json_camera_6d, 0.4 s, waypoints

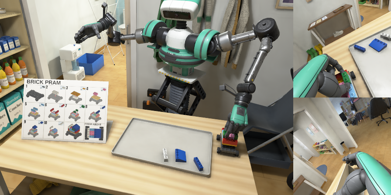R -305 -312 1165, 6 75 -65, -100 4 -4, 96, tips 15 -12 123, 21 106 124, 4 106 125, -13 107 122, -28 104 102. L 368 162 1033, -24 83 50, 22 -46 86, 14, tips 18 -26 124, 17 -66 125, 7 -45 62, -10 -43 56, -22 -41 51. Camera 732, 2 -87 -48
{"right": {"position": [-0.305, -0.312, 1.165], "rotation": [0.005, -0.656, -0.755, -0.998, 0.039, -0.041], "gripper": 0.096, "thumb": [0.015, -0.012, 0.123], "index": [0.021, 0.106, 0.124], "middle": [0.004, 0.106, 0.125], "ring": [-0.013, 0.107, 0.122], "little": [-0.028, 0.104, 0.102]}, "left": {"position": [0.368, 0.162, 1.033], "rotation": [-0.945, -0.319, 0.068, 0.217, -0.460, 0.861], "gripper": 0.014, "thumb": [0.018, -0.026, 0.124], "index": [0.017, -0.066, 0.125], "middle": [0.007, -0.045, 0.062], "ring": [-0.010, -0.043, 0.056], "little": [-0.022, -0.041, 0.051]}}

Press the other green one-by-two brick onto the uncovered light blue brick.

{"right": {"position": [-0.304, -0.312, 1.163], "rotation": [0.000, -0.655, -0.756, -0.999, 0.031, -0.026], "gripper": 0.096, "thumb": [0.015, -0.012, 0.123], "index": [0.021, 0.106, 0.124], "middle": [0.004, 0.106, 0.125], "ring": [-0.013, 0.107, 0.122], "little": [-0.028, 0.104, 0.102]}, "left": {"position": [0.368, 0.166, 1.035], "rotation": [-0.944, -0.323, 0.067, 0.221, -0.467, 0.856], "gripper": 0.000, "thumb": [0.020, -0.057, 0.112], "index": [0.020, -0.035, 0.112], "middle": [0.007, -0.045, 0.062], "ring": [-0.010, -0.043, 0.056], "little": [-0.022, -0.041, 0.050]}}
